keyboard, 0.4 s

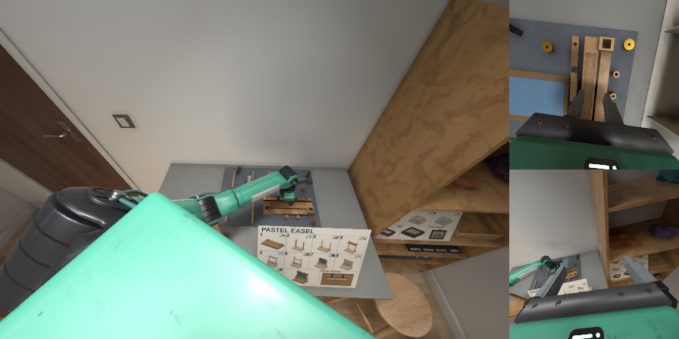R 508 257 58, 12 43 89, 99 -2 -12, 110. L 183 821 483, 21 98 2, -12 5 -99, 36. Base. Head 32 50. Camera 933, 0 77 64, 100 0 0

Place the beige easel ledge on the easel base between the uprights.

L> f28 k2 q4 j2
